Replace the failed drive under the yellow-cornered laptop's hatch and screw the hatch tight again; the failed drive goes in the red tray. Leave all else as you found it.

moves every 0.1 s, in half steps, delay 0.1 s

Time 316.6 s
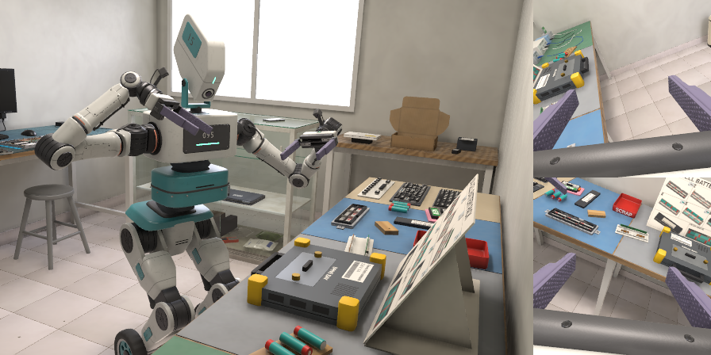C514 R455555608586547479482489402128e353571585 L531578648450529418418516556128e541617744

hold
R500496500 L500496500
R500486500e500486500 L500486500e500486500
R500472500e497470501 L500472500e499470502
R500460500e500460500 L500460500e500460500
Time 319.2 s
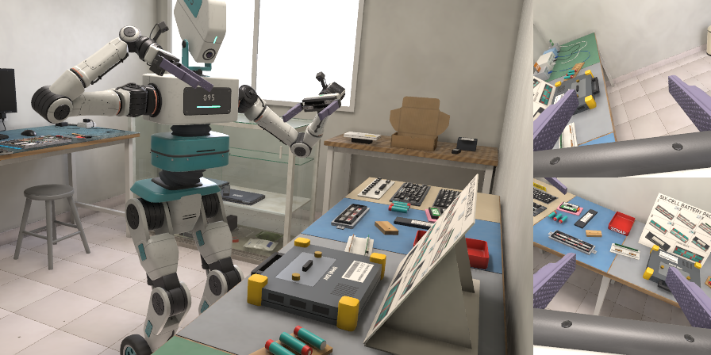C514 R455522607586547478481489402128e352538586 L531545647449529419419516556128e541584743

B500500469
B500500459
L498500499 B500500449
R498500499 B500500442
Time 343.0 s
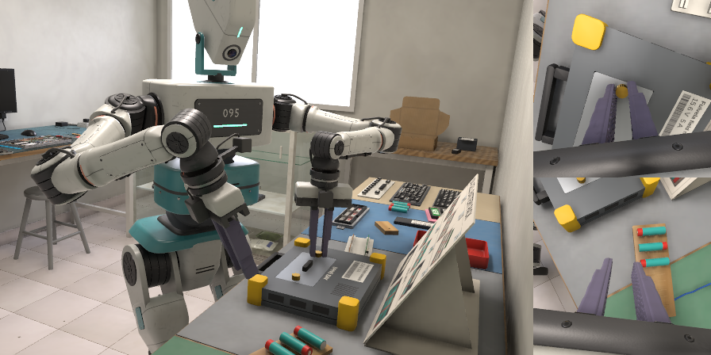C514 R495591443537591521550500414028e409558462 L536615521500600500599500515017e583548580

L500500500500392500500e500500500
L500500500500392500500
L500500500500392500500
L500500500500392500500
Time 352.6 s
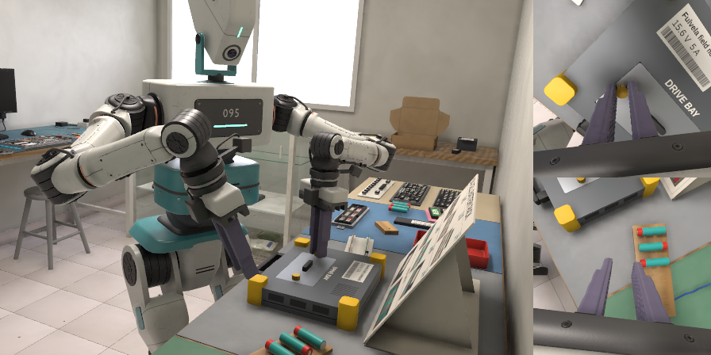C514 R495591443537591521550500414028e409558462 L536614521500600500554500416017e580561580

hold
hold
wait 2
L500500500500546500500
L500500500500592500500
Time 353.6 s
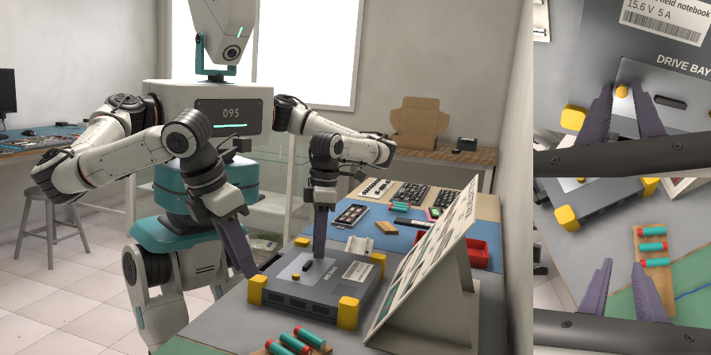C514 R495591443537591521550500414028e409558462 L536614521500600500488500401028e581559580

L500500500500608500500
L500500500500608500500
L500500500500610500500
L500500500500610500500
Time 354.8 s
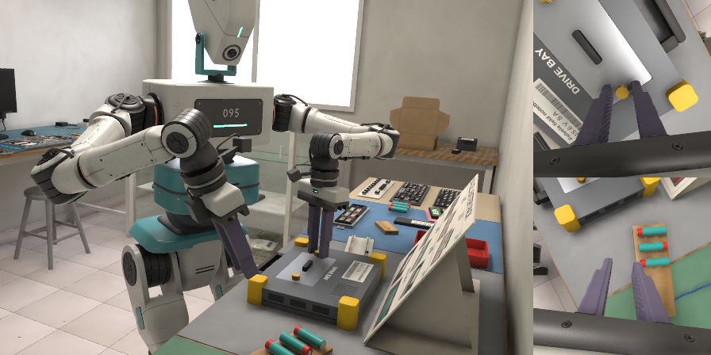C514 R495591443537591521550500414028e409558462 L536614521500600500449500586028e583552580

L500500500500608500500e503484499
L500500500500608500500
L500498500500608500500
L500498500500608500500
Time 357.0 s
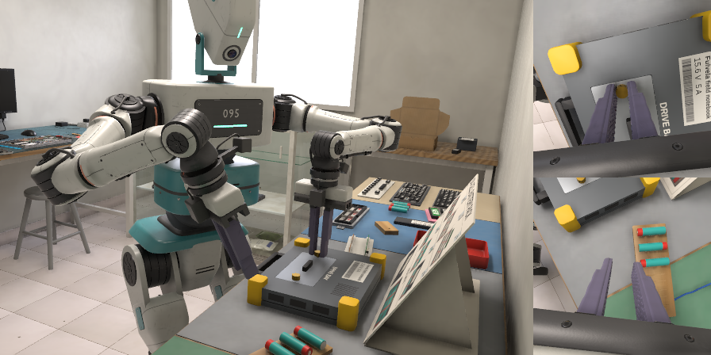C514 R495591443537591521550500414028e409558462 L536614521500600500587500452016e583547580

L497500501500416500500
L497500501500404500500
L497500501500402500500e500500500
L497500501500400500500
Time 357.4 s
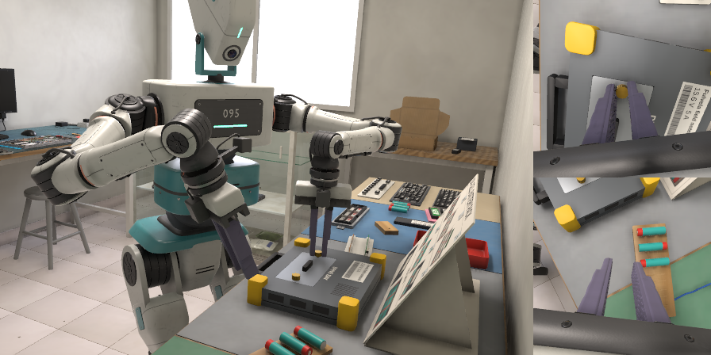C514 R495591443537591521550500414028e409558462 L536614521500600500600500499016e583548580

L497500501500400500500
L497500501500402500500
L497500501500402500500
L497500501500402500500
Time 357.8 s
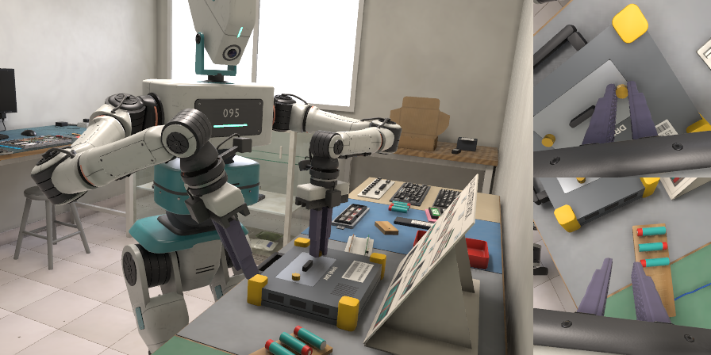C514 R495591443537591521550500414028e409558462 L536614521500600500574500567016e583549580

L497500501499400502500
L497500501499400502500
L497500501499402502500
L497500501499402502500
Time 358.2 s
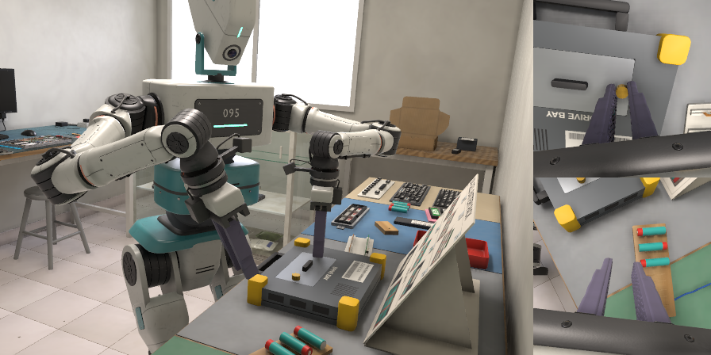C514 R495591443537591521550500414028e409558462 L536614521500600500508500600016e583550580

L500500500500402500500e500502500
L498500499502400501500
L498500499500406500500
L500500500499436502500
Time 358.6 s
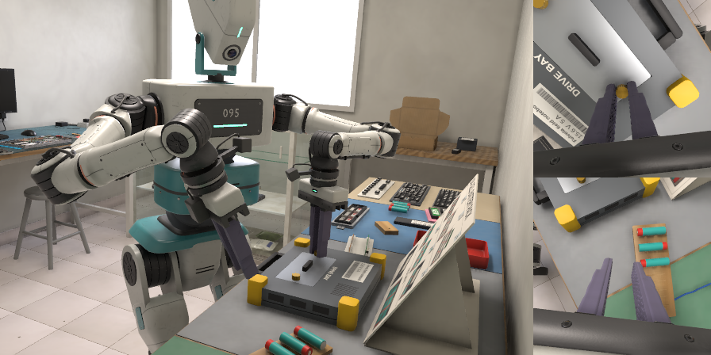C514 R495591443537591521550500414028e409558462 L536614521500600500438500578016e583552580

L500498500499470502500
L500496500500488500500
L498494499
L498494499
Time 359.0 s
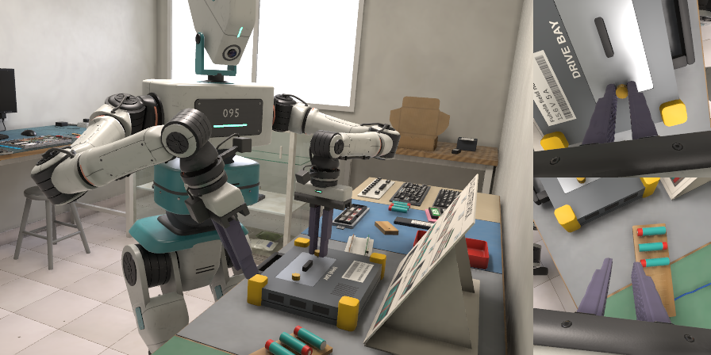C514 R495591443537591521550500414028e409558462 L536614521500600500416500555016e583552580

hold
hold
L502500501
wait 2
L501470503
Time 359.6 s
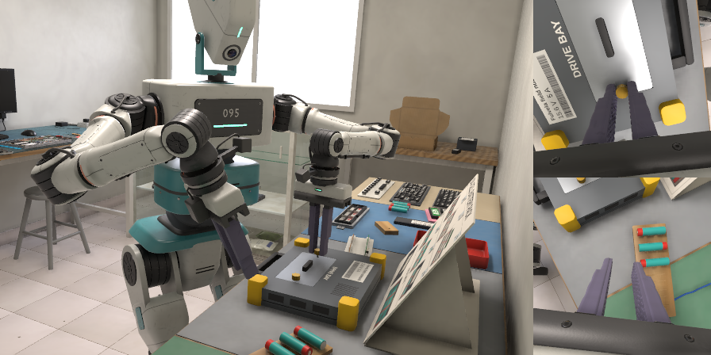C514 R495591443537591521550500414028e409558462 L536613521500600500416500555016e583552580

L507442511500502500500
L531450546500510500500
L556472583500518500500
L570488603500520500500
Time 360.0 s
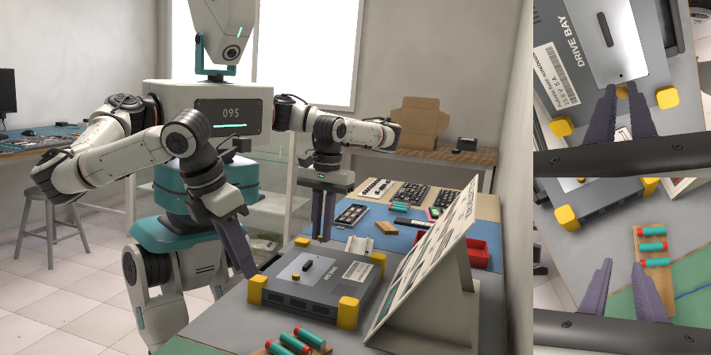C514 R495591443537591521550500414028e409558462 L539605526500600500418500558016e585548584

L573498606502520501500
L571502605503522499500
L570502607503522499500
L573500606503520499500
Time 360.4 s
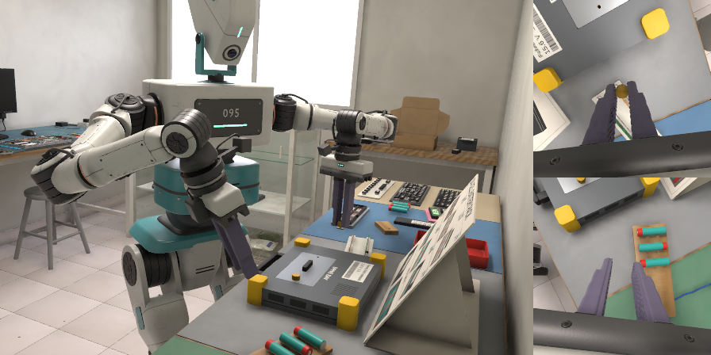C514 R495591443537591521550500414028e409558462 L555603548500600499429501570016e589546615

L573500606503520499500
L573500606502522501500
L573500606502522501500
L573500606501522498500
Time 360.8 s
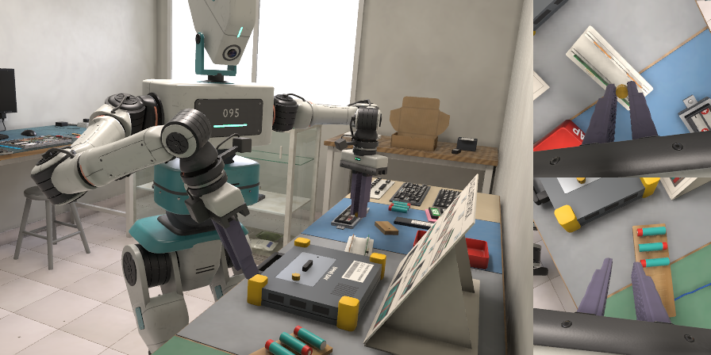C514 R495591443537591521550500414028e409558462 L571603572499600499441500580016e580540647

L573500606501522498500e426474589
L573500606501522498500e428484574
L571502605501520498500
L569508602503520499500
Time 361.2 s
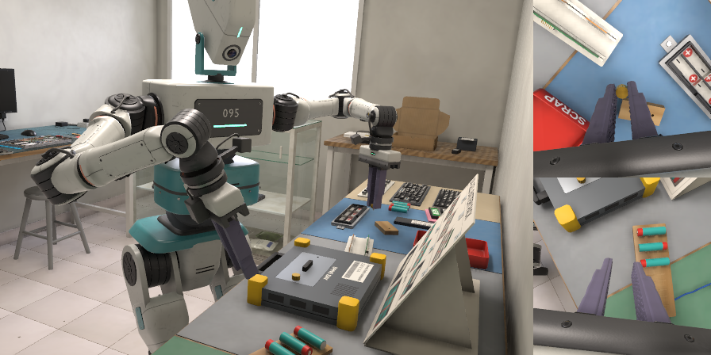C514 R495591443537591521550500414028e409558462 L587603595500600499454501589016e564534667

L561516590503520499500
L539534557
L515546522501506498500
L502534504
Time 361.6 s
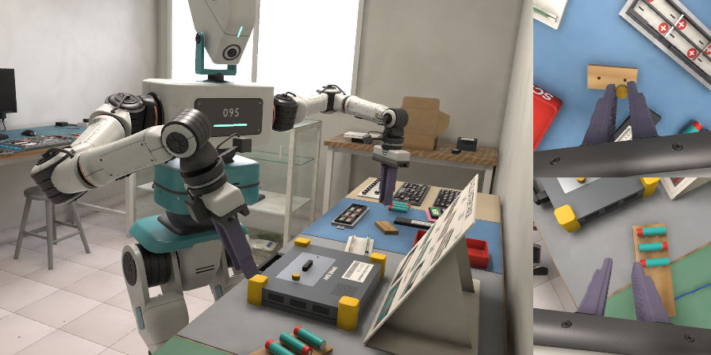C514 R495591443537591521550500414028e409558462 L599607614499600500465500594016e555531674

hold
hold
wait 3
L501500498
hold
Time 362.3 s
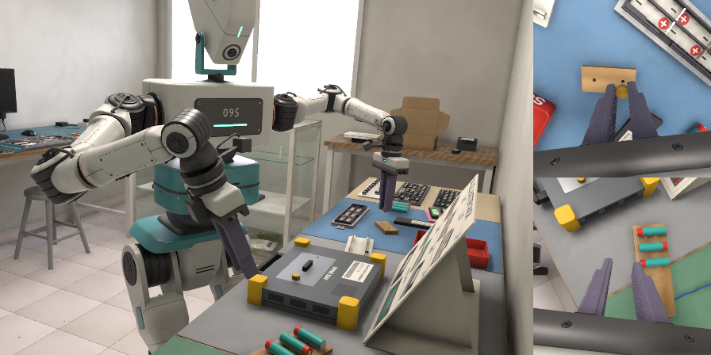C514 R495591443537591521550500414028e409558462 L599612614500600500467500594016e555531673

hold
hold
L502526501
L501548503
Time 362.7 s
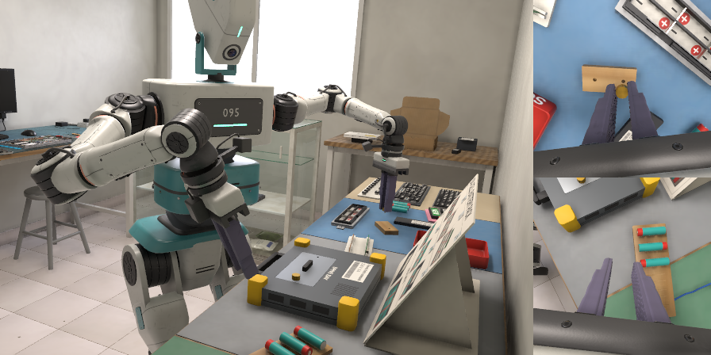C514 R495591443537591521550500414028e409558462 L600612614500600500467500594016e555531673

L501542503e507510495
L502524501e504506498
L500516500e500502500
L498514499
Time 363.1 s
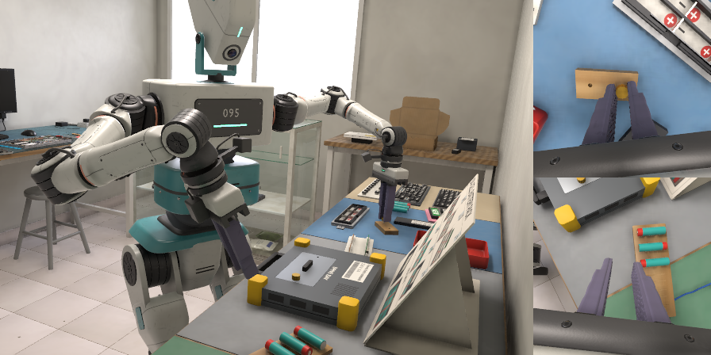C514 R495592443537591521550500414028e409558462 L600621614500600500467500594016e557532672

L500508500
hold
hold
L500500500500500500512
hold
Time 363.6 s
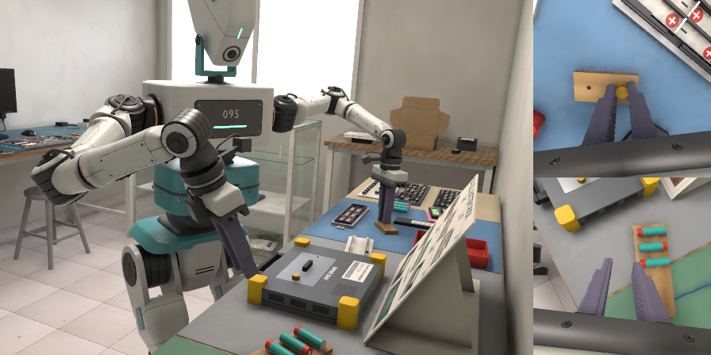C514 R495591443537591521550500414028e409559462 L600622614500600500467500594016e557532672

hold
hold
L500494500
L500468500
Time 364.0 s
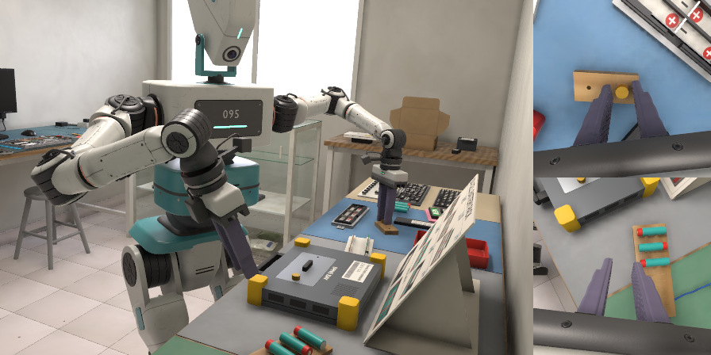C514 R495591443537591521550500414028e409559462 L600622614500600500467500594028e557532672

L498438496
L484418475498510499500
L470414448497524498500
L454440420498538496500
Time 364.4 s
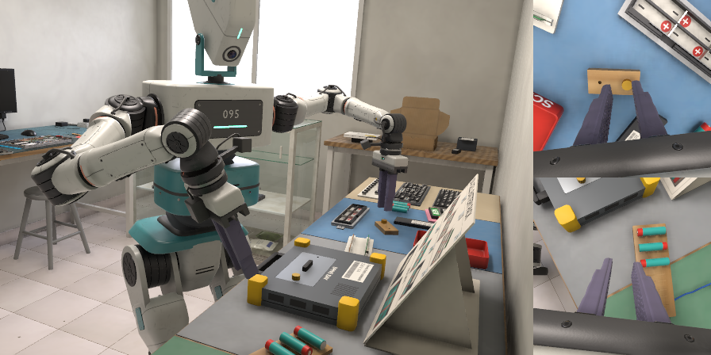C514 R495591443537591521550500414028e409559462 L597608611501600499472501596028e555531673

L440472399498548496500
L435488389496552495500
L432490389496552495500
L432490389497552494500
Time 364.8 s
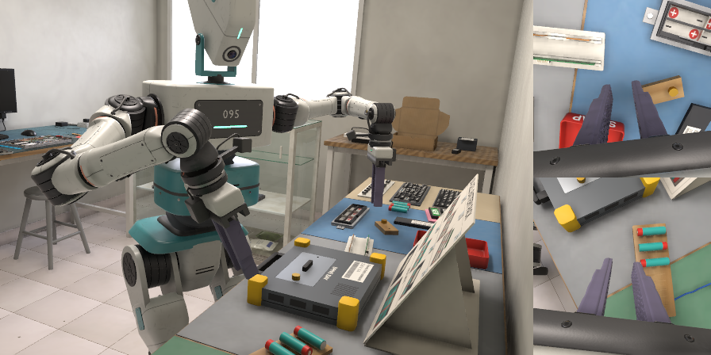C514 R495591443537591521550500414028e409559462 L584601589504600496508504600028e564533667

L433492388497552494500
Re502500501 L433492388499552495500e574524388
L434492390499552495500
L434492390500552496500
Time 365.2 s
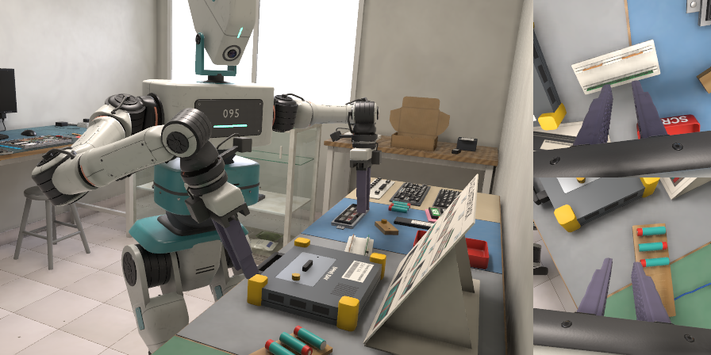C514 R495591443537591521550500414028e409559462 L570599564507599493546503589028e581540646

L431496391502552497500
L432494389502552497500
L431496391504552498500
L429496390505552499500e490502353
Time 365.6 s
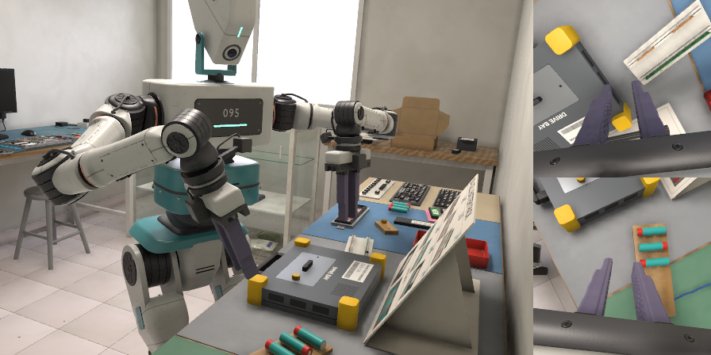C514 R495591443537591521550500414028e409559462 L555597540507599492577500564028e589544612

L429498390504552500500e474494361
L431498391504552500500
L430498393505552503500
L430498393505552503500
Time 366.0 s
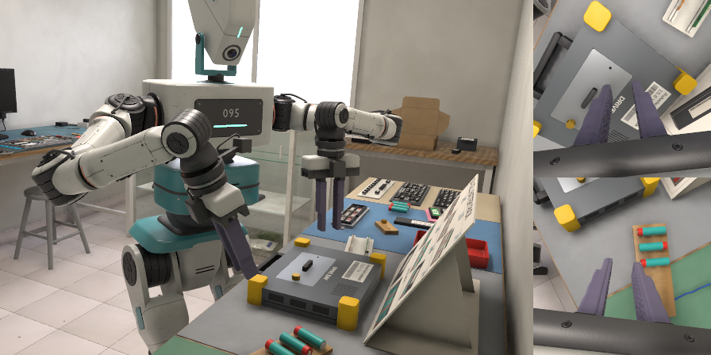C514 R495591443537591521550500414028e409559462 L539597517505600496596497529028e584543581

L430498393505552503500
L434500398504548505500
L442504409502544504500
L463518440501530503500
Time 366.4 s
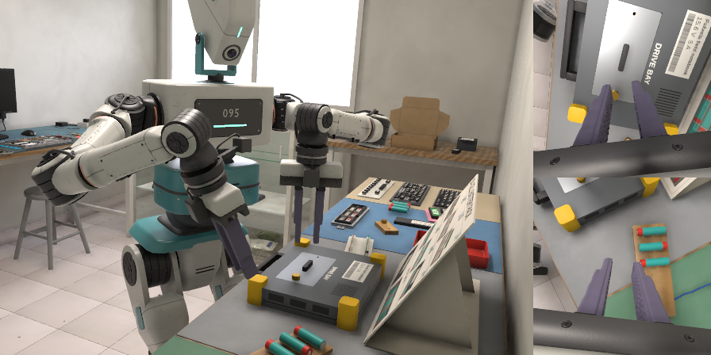C514 R495591443537591521550500413028e409559462 L524597494501600500600499491028e569542557

L483528469499512502500
L497522489
L501508498497500501500
hold
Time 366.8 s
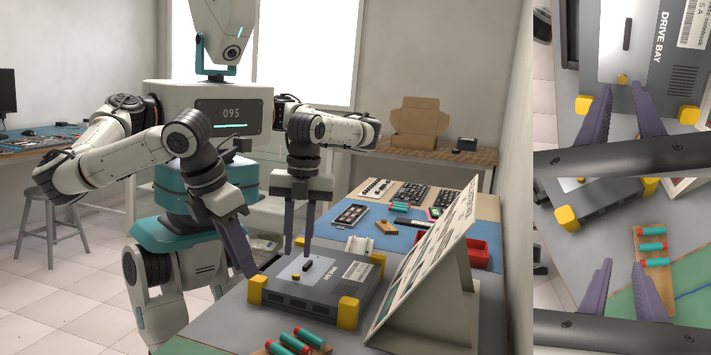C514 R495591443537591521550500414028e409559462 L521601488500600501598500482028e561543550

hold
L500520500500512500500
L500540500500524500500
L502548501500528500500
